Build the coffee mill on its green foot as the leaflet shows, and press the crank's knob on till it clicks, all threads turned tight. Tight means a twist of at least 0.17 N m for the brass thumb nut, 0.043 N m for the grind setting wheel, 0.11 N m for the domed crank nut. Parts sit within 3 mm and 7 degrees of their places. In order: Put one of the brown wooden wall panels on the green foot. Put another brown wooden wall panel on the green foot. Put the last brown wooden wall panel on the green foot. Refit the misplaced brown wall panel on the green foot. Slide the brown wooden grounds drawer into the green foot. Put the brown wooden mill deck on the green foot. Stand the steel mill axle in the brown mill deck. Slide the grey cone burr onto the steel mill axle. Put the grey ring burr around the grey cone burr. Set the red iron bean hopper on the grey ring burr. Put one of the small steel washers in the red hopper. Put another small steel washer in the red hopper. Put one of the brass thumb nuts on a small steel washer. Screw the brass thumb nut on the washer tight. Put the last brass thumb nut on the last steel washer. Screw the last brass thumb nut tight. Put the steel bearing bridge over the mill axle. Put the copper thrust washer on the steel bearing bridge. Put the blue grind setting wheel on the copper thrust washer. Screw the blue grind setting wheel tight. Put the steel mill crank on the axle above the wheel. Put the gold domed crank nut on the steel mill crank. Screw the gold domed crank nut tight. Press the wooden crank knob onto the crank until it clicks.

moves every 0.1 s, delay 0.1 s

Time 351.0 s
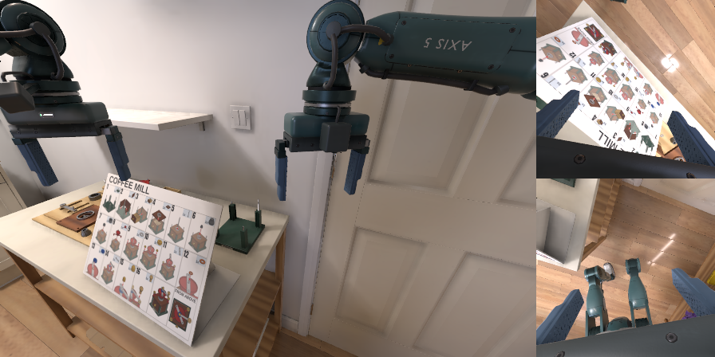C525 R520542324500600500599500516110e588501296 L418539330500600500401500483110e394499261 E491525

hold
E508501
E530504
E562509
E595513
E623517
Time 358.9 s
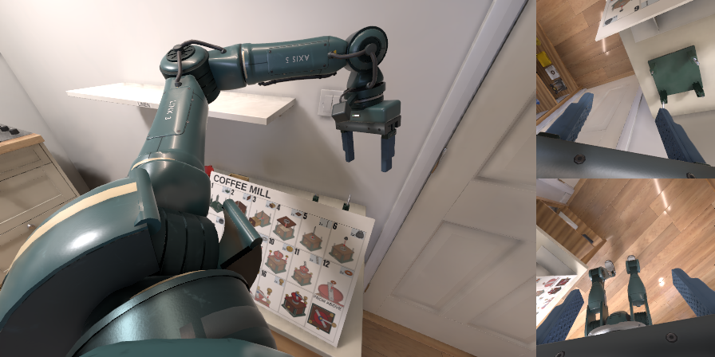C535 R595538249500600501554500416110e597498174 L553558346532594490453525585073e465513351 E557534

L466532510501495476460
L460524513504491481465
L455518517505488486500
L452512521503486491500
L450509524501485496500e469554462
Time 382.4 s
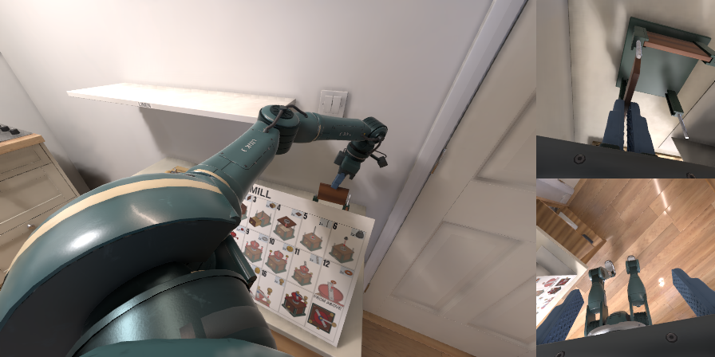C535 R595538249500600501554500416110e597498175 L556602389473596511461500408006e504538352 E557534

L498497501
L498498501
L499503500
L500508500
hold
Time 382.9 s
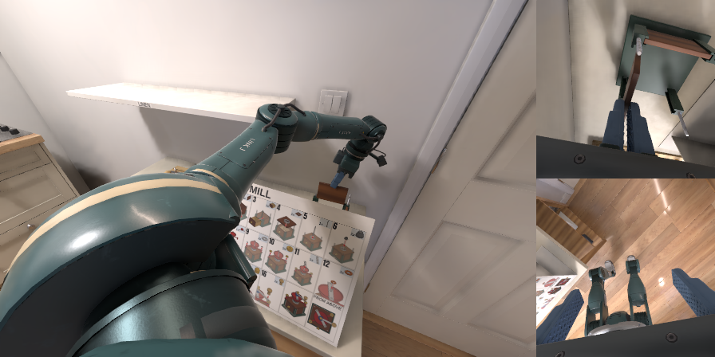C535 R595538249500600501554500416110e597498175 L555602389473596511461500408006e503538352 E557534

L499504501
L498503501
hold
L498504501
L498512501
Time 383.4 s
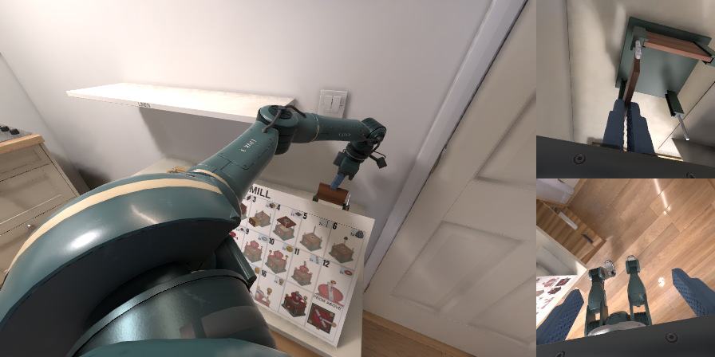C535 R595539249500600501554500416110e597498175 L555603389474596511461500408006e503539352 E557534

L499522501
L497532502
L495538503
L497538504501500501500
L498536504
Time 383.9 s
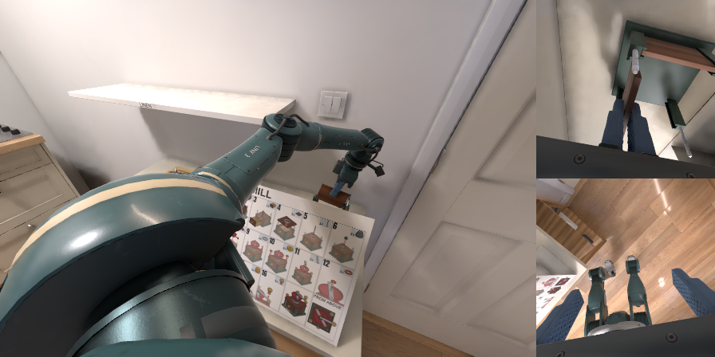C534 R595539249500600501554501416110e597498175 L556612389473596510461499408007e505543352 E557534

L498530504
L498521504501501500511
L498516505
hold
L501499500500500499500
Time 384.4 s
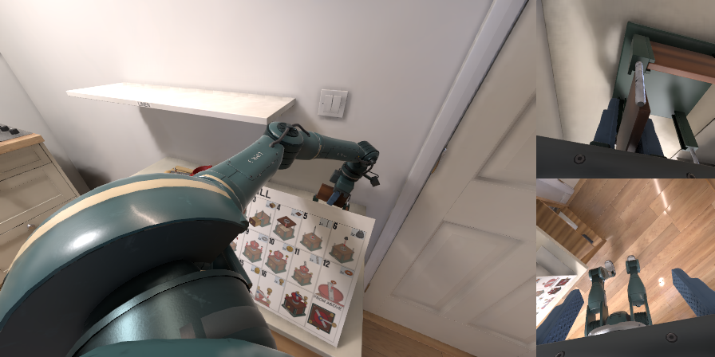C535 R595538249500600500554500416110e597498174 L555621389472595511461500408018e506547350 E557534

L500497499
hold
hold
hold
hold
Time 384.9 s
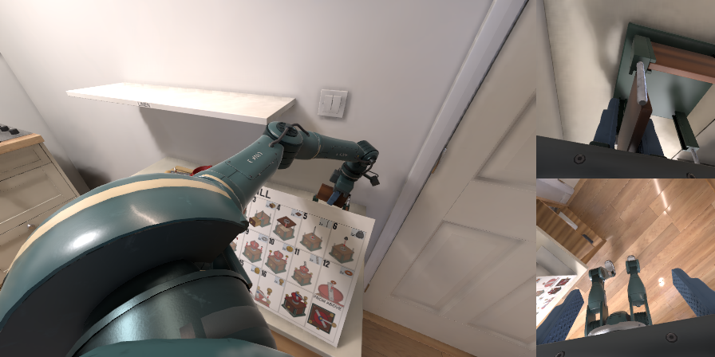C535 R595538249500600500554500416110e597498174 L555620389473596511461500408018e506547350 E557534

L500487498501500501500
Re500500499 L500472496501500502500e497481502
L498458490503500503500
L495452483505500504507
L490451478505501503500
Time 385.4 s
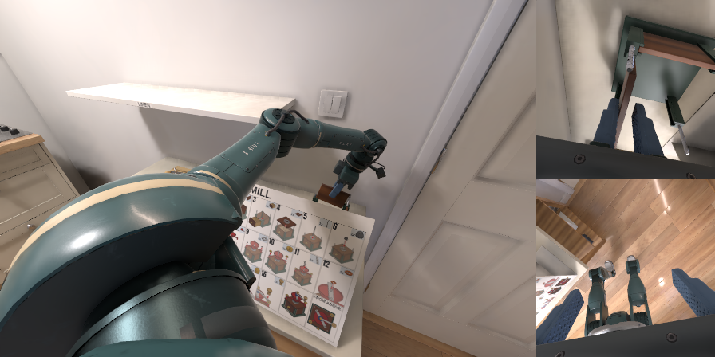C535 R595539249500600500554500416110e597498175 L555607386470594515460502408019e504540351 E557534

L485454474504501501500
L479459471502500497500
L473464470501500493500
L467469470499501488500
L463474471498501485500
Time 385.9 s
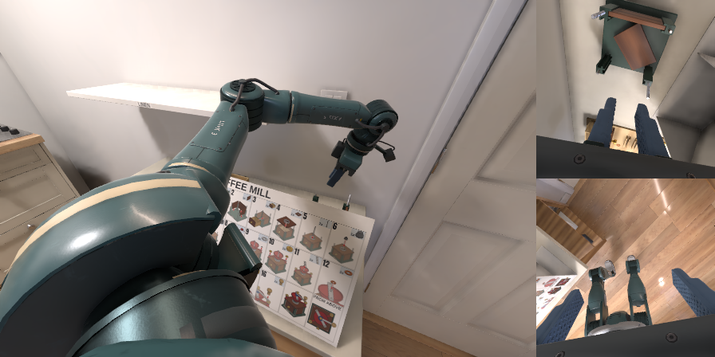C535 R595539249500600500554500416110e597498175 L544584371476595521459510409025e486527355 E557534

L460478474497501482500
L458480478497502481500
L455482483497502481500
L452484488498501481500
L450486496500501482500
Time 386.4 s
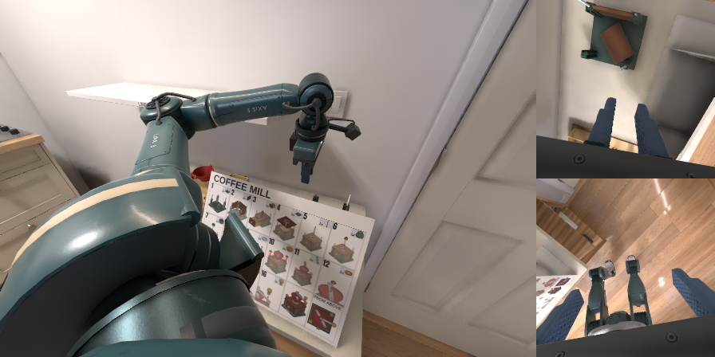C535 R595539249500600501554500416110e597498175 L522573359510598518462520410025e448535353 E557534

L449487503503501484500
L449489511505501486500e454551460
L449491517506500488500e465550459
L450496523506500491500e472539460
L450499527506500493500e476527461
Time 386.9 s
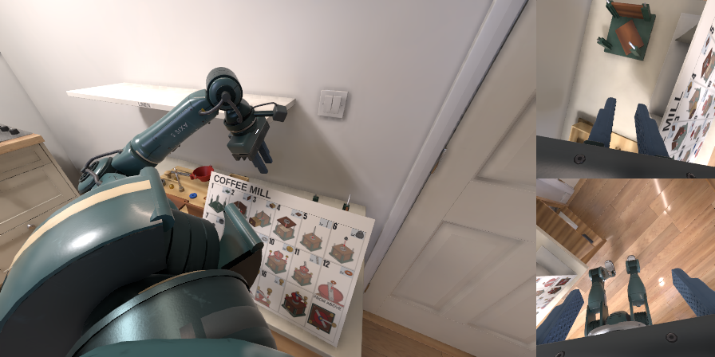C535 R595539249500600501554500416110e597498174 L495568363536590525468537413025e419560333 E557534

L450503529507499495500e482523464
L451507529507498497500e488520469
L453513529505499499500e492517475
L454519528503499501500e494511480
L456526524500499504500e494507483
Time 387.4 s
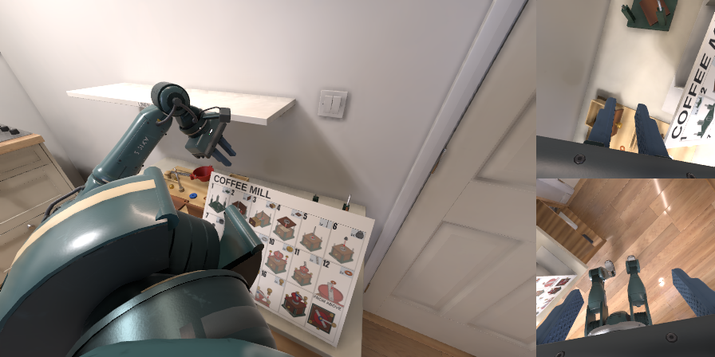C535 R595539249500600501554500416110e597498175 L469572378542584534472547417025e410573315 E557534

L458533520496500506500e495502488
L461539515491501507500e496498494
L464544509487501508500e497495499
L468548502484502508500
L472550497481503508500e495482505
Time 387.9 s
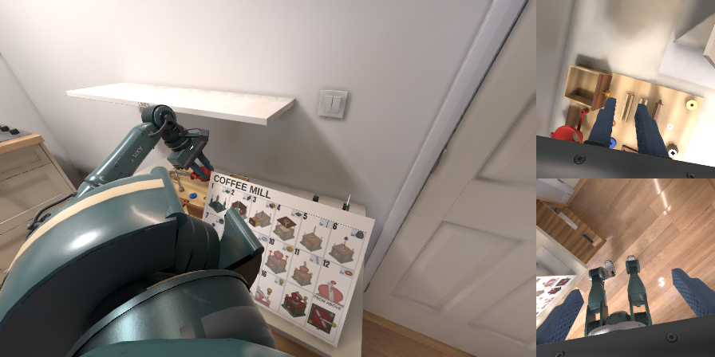C535 R595539249500600501554500416110e597498174 L448592386533592520466531411025e408573310 E557534

L474551493480503507500e496480508
L476548491482502506500e500488509
L480538492488501504500e502498505
L486527494494501502500
L493514497
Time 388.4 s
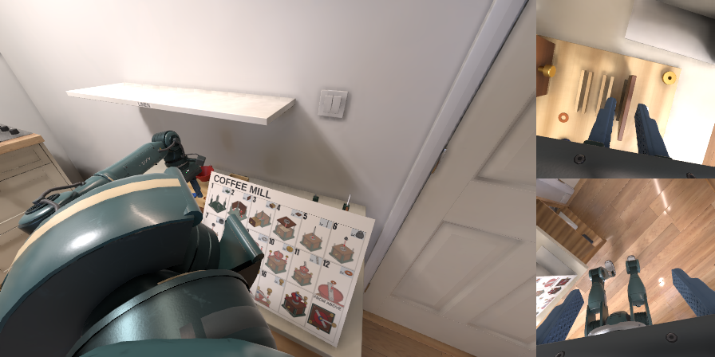C535 R595539249500600501554500416110e597498174 L435616382524597490460500408025e407567314 E557534

L498505499
L500500500
hold
hold
hold
L500509501
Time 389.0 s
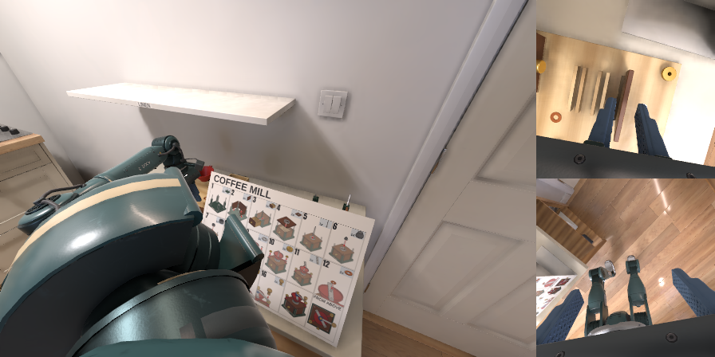C535 R595539249500600501554500416110e597498175 L434618381523597489460500408025e407567313 E557534

L501518501
L501519501
L500515500
L500508500
L500503500
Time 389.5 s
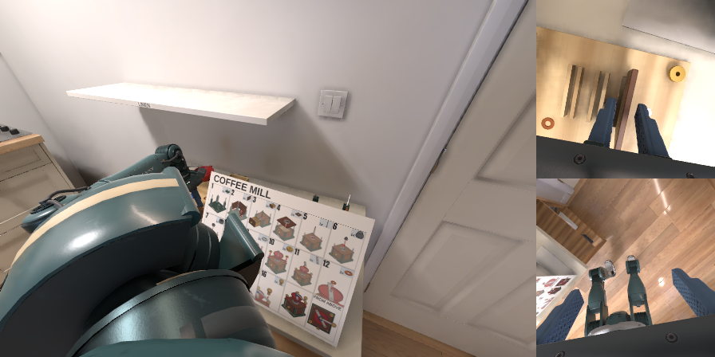C535 R595539249500600501554500416110e597498175 L434626381523597489460499408025e407568314 E557534

hold
L500500500500500501475
hold
hold
hold
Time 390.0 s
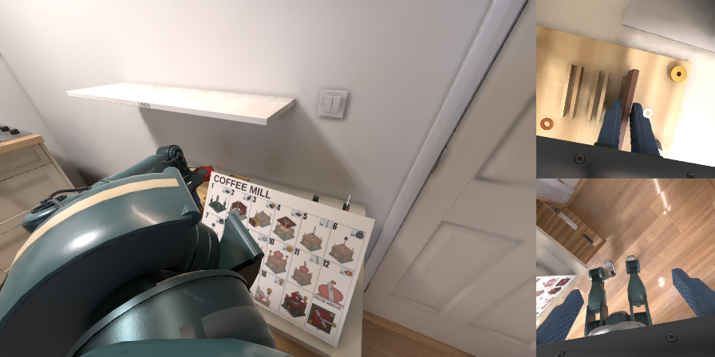C535 R595539249500600501554500416110e597498175 L434626381523597489460499408008e407568314 E557534

hold
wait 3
L500489500e500501500
L500477500e499498500
L503466501501499499500e498495499
L507459501503497499500e497493498
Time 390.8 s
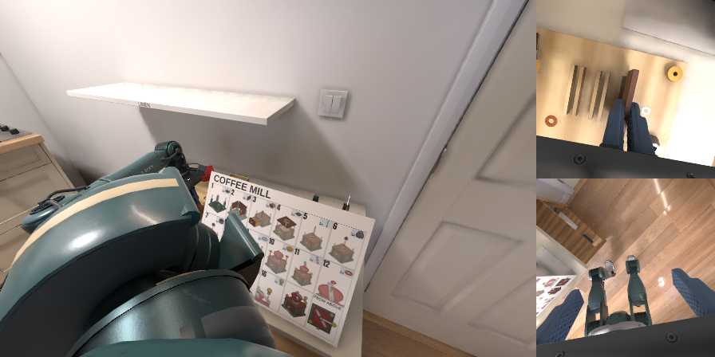C535 R595539249500600500554500416110e597498174 L434621381523597489460499408006e407568314 E557534

L516454502508493499500e496496495
L524452503512490498500e496501492
L531454501516489497500e497506490
L536456499518490496500e499508491
L539458496518491495500e500508493
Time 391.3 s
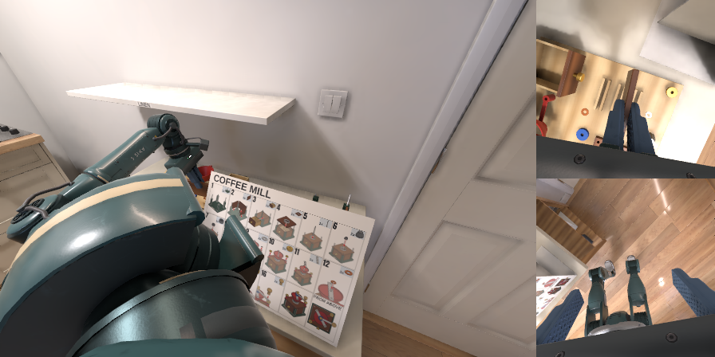C535 R595538249500600500554500416110e597498175 L444597383525596510473517405006e405567310 E557534

L540459494517491494500e502507498
L540462490513491493500e503505503
L541463487509491492500e505500511
L542465485503490492500e508493522
L544467483499490491500e511487529
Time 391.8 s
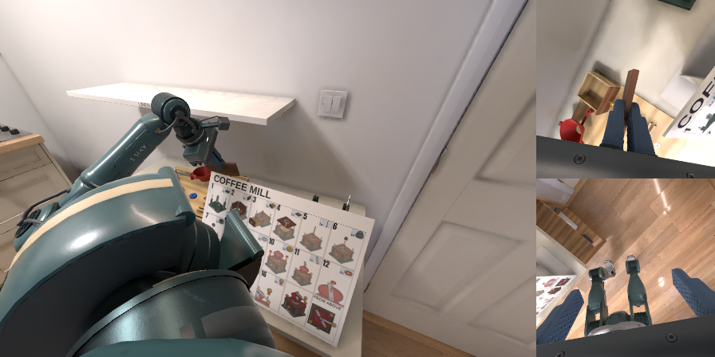C535 R595539249500600500554500416110e597498175 L465576379530586540493544411006e406570311 E557534

L545470482495489491500e514482534
L546472482492487491500e517477538
L547476482489486491500e523472540
L550481483487485491500e526471539
L552487487486483492500
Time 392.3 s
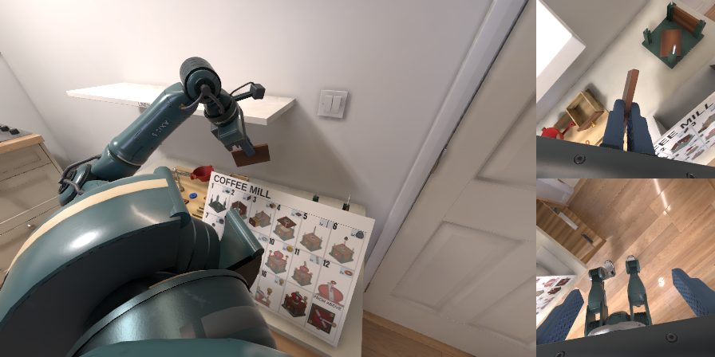C535 R595539249500600500554500416110e597498175 L490560370534585540520535408006e415559330 E557534

L554495492486482494500
L554505498486480495500
L551515504487477497500
L545525512488475498500
L540532518489474499500
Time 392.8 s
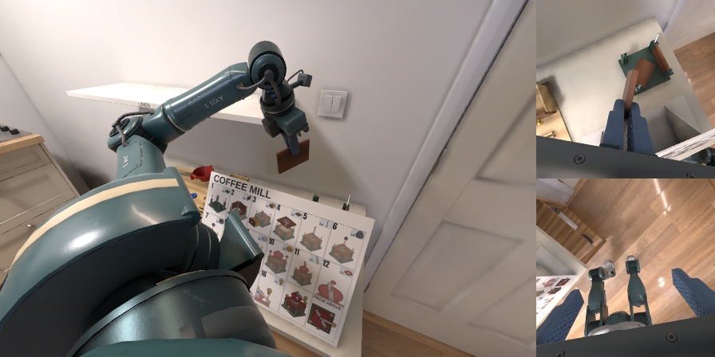C535 R595539249500600500554500416110e597498175 L518559367530591530554510416006e434542347 E557534

L533538523490473501500
L527541525491473502500
L521544524494476502500e531496509
L515546521496480502500e525498506
L508540514497487501500
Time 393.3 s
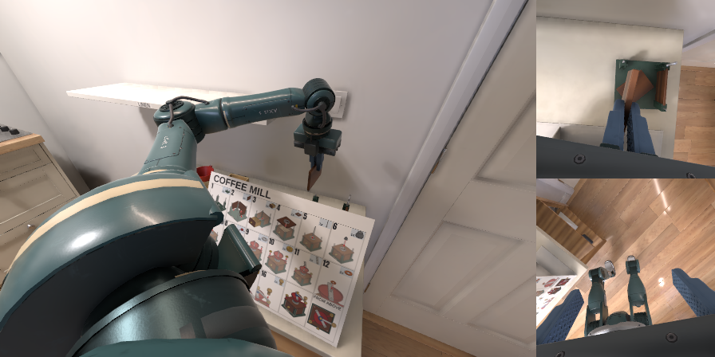C535 R595539249500600501554500416110e597498174 L535580378514596524587500450006e454537355 E557534

L503529507499494500500
L499515503500498500500
L499506501
hold
hold
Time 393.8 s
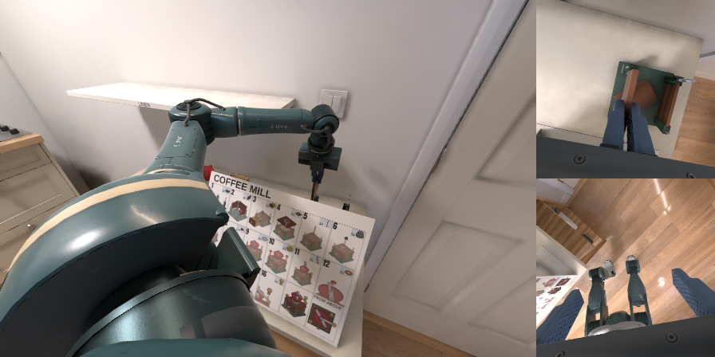C535 R595538249500600501554500416110e597498175 L538592382510597524592500461006e458538356 E557534

L499508501500500501500
L499516501
L500522501500500501500
L500523500
L500522500
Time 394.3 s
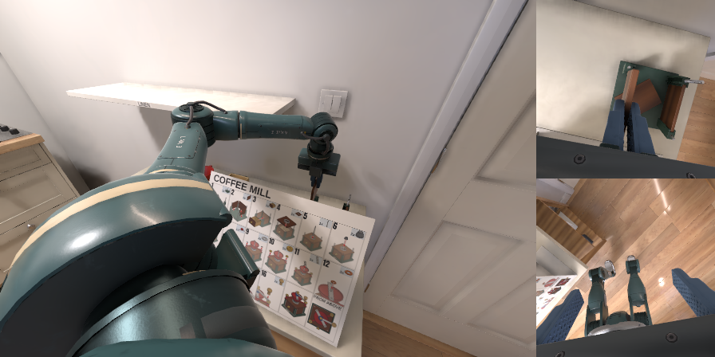C535 R595538249500600500554500416110e597498175 L538598382509597524592501461006e459539356 E557534

L500518500
L500512500
L500508500
L500506500
L500506500
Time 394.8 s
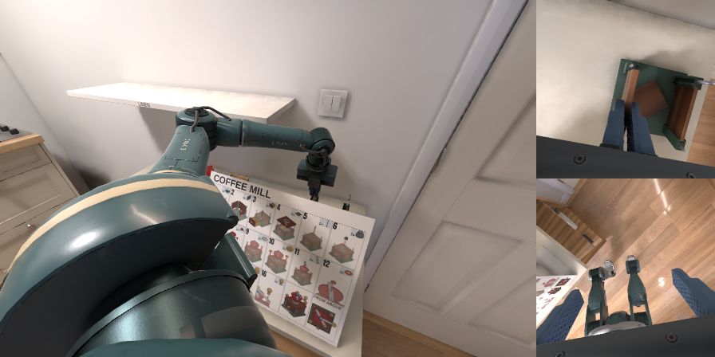C535 R595538249500600501554500416110e597498175 L538607382509597524592501461006e460541357 E557534

hold
hold
L500500500
hold
L500502500
L500509500
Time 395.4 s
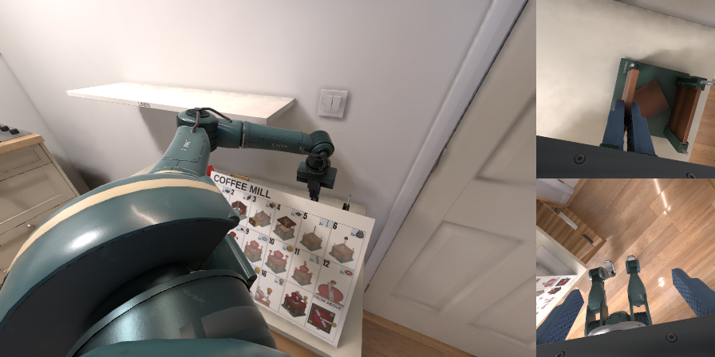C535 R595538249500600501554500416110e597498175 L538608382509597524592501461006e460542357 E557534

L500518500
L499525500
L499528500
L500525499
L500520500
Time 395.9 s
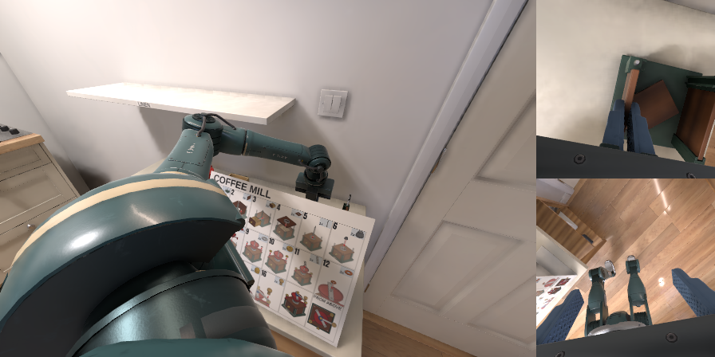C535 R595538249500600501554500416110e597498175 L537620382509597524592501461006e462544357 E557534

L500513500e505500501
L500507499500500500512
L500508499
hold
hold
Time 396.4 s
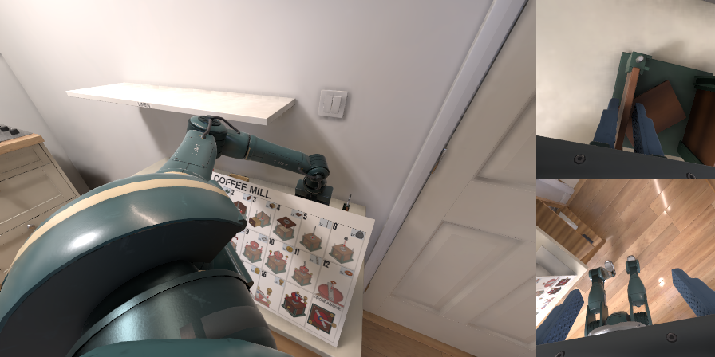C535 R595539249500600500554500416110e597498174 L538625382509597524592501461018e463545357 E557534

hold
hold
hold
L499489500
L500480500500501500500
L501479500502506499500
